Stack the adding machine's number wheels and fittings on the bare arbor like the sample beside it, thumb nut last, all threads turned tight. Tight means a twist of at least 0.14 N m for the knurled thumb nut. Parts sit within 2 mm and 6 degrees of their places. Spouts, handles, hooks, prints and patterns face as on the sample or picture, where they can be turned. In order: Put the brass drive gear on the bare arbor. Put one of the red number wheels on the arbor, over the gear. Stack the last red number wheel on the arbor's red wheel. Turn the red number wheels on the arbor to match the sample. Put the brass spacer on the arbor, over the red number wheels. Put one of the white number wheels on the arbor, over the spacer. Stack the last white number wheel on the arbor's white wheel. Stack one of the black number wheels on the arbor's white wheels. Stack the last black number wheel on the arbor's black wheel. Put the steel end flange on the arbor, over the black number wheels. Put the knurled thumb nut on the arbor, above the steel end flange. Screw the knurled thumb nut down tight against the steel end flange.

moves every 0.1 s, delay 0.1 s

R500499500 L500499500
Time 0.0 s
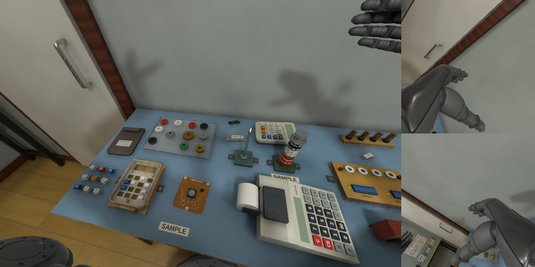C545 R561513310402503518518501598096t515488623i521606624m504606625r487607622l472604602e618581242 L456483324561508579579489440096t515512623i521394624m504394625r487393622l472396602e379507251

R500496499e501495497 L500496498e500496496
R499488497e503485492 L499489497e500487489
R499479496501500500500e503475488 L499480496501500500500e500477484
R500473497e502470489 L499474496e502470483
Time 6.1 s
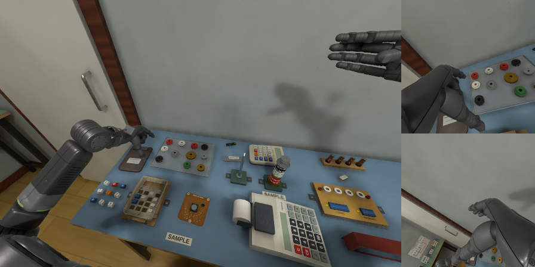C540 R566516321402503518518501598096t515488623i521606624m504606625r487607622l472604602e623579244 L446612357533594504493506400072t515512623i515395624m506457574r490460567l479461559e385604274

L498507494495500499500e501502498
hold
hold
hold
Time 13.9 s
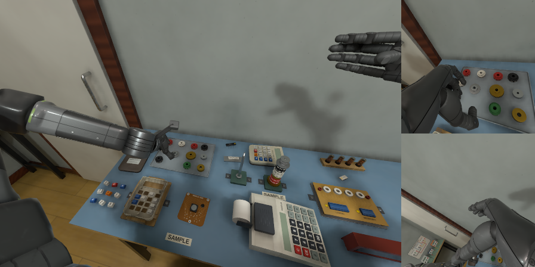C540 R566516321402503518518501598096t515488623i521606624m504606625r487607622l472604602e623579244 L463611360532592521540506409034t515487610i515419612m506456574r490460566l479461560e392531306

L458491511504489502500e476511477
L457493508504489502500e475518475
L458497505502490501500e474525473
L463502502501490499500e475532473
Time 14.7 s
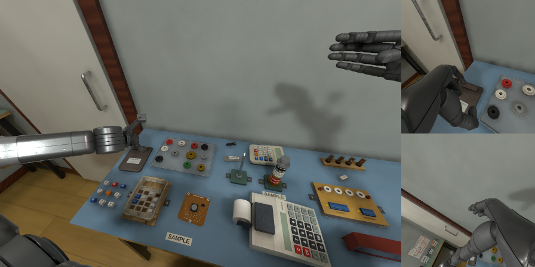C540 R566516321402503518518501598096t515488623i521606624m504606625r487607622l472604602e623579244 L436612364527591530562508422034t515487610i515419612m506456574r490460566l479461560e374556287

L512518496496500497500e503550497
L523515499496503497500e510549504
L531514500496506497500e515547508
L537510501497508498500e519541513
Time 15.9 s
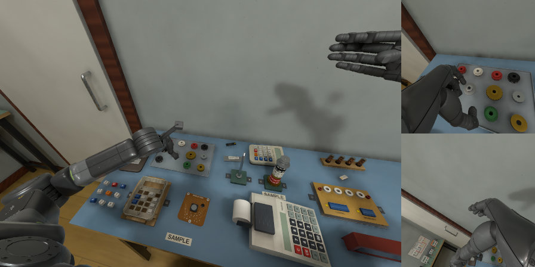C540 R566516321402503518518501598096t515488623i521606624m504606625r487607622l472604602e623579244 L474620363536592513536499407034t515487610i515419612m506456574r490460566l479461560e396595302

L514495499501504501500
L507497498
L502498499
hold
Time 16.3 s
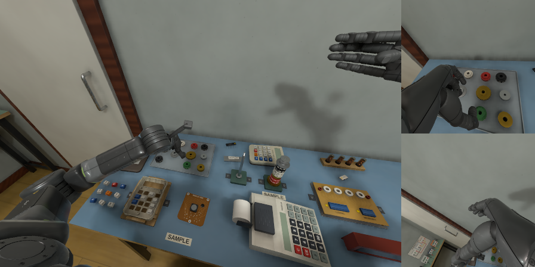C540 R566516321402503518518501598096t515488623i521606624m504606625r487607622l472604602e622579244 L479618363536593512532500405034t515487610i515419612m506456574r490460566l479461560e399596304

hold
hold
L503505507
L505512514
L506523516
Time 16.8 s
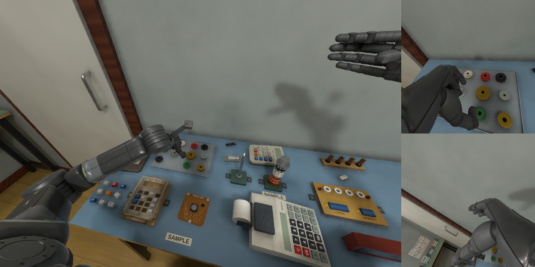C540 R566516321402503518518501598096t515488623i521606624m504606625r487607622l472604602e623579244 L480620365536592512532500405034t515487610i515419612m506456574r490460566l479461560e401597305

L505530515
L503529511
L502521507
L501510503
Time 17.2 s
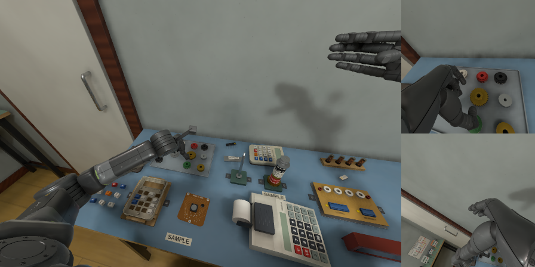C540 R566516321402503518518501598096t515488623i521606624m504606625r487607622l472604602e622579243 L482632371536593512532500405034t515487610i515419612m506456574r490460566l479461560e404602303

L500502500
hold
hold
L505504501
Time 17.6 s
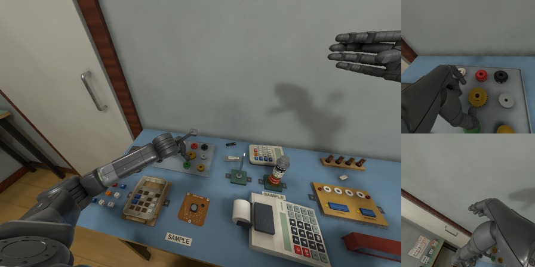C540 R566516321402503518518501598096t515488623i521606624m504606625r487607622l472604602e623579244 L482634372536593512532500405034t515487610i515419612m506456574r490460566l479461560e404602303

L510510502
L510512502
L507511502
L504511500
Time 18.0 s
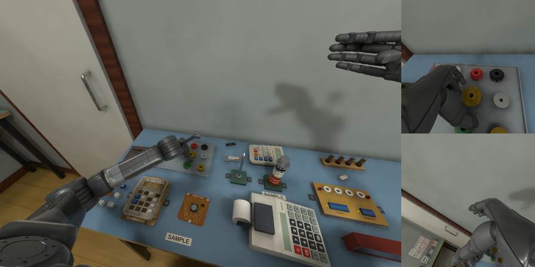C540 R566516321402503518518501598096t515488623i521606624m504606625r487607622l472604602e622579244 L486639373536593512532500405034t515487610i515419612m506456574r490460566l479461560e408605303

L501510499t501498497i501502496
L500508499t501492496i501508496e498499499
L500505500t500497500i500502500e498498500
Lt500493499i501507499m500500498r500500498l500500498e499500500
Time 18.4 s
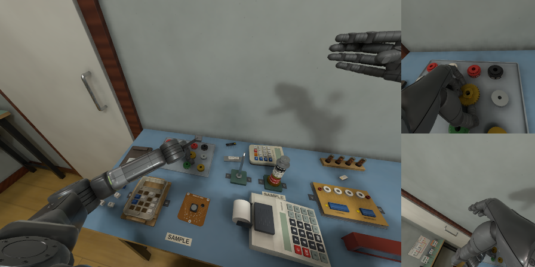C540 R566516321402503518518501598096t515488623i521606624m504606625r487607622l472604602e623579244 L487642373536592512532500405029t516484608i516423609m506456574r490460566l479461560e408605303

L499502499t501485498i502514496m500500497r500500497
Lt501480495i503519493m500500497r500500497l501500497
Lm500500497r500500497
Lt501479493i503519491m500500497r500500497l501499498
Lm500500497r500500497l500500498
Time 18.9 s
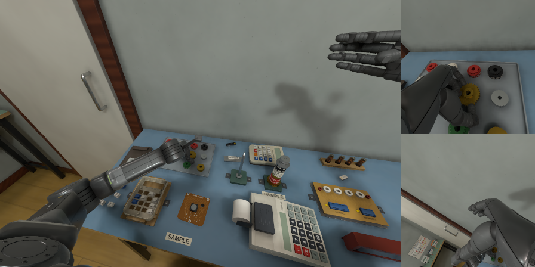C540 R566516321402503518518501598096t515488623i521606624m504606625r487607622l472604602e622579244 L486642373536592512532500405027t517482608i516424608m506456569r490460561l479460555e408605303

Lm500500497r500500497l500500498
Lm500500497r500500497l500500498
L500500500500501500500
L501494499m500500497r500499498l500499498
L502486499500502500500
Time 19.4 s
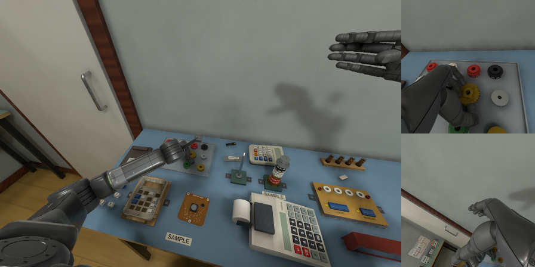C540 R566516321402503518518501598096t515488623i521606624m504606625r487607622l472604602e622579244 L486642373536592512531500405027t517482608i516424608m506456566r491460558l479460553e408605304

L507479498501507500500
L512477496501512500500m500499499r499499499l500499499
L516476495500516500500
L519474494500518500500
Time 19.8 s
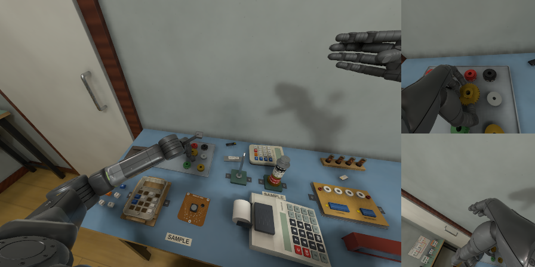C540 R566516321402503518518501598096t515488623i521606624m504606625r487607622l472604602e622579244 L491633371538592506516500401027t516482608i516424608m506455563r490459557l478458551e408602306

L520473494500519500500r500498499
L520474494500519500500
L519475495500519499500
L520476495500519499500
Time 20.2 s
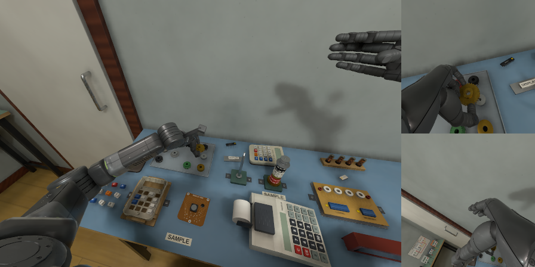C540 R566516321402503518518501598096t515488623i521606624m504606625r487607622l472604602e622579243 L499624369538593497492500400027t516482608i516424608m506455563r490457556l478458551e410597311

L519478495500519500500
L519481494500519500500
L524482493500519500500
L529483491500519500500
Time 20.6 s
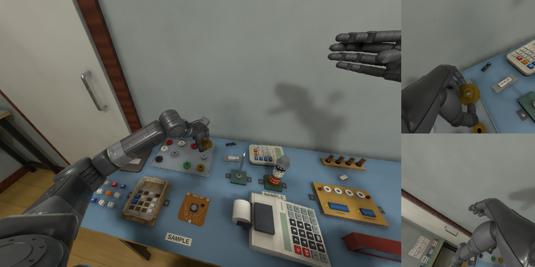C540 R566516321402503518518501598096t515488623i521606624m504606625r487607622l472604602e622579243 L507616366535592486464500407027t516482608i516424608m506455563r490457556l478458551e415594316

L531488491500518500500
L530494491500517499500e522496511
L524497492500514499500
L517498494500510500500
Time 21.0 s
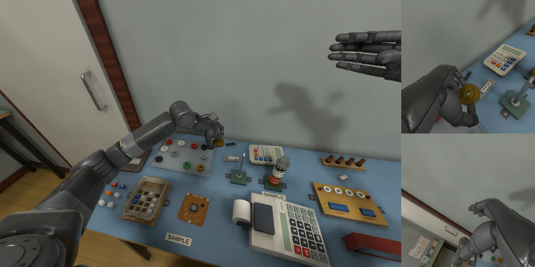C540 R566516321402503518518501598096t515488623i521606624m504606625r487607622l472604602e622579243 L520612362531592477441500419027t516482608i516424608m506455563r490457556l478458551e424592321

L508499497500505500500
hold
hold
L499499499
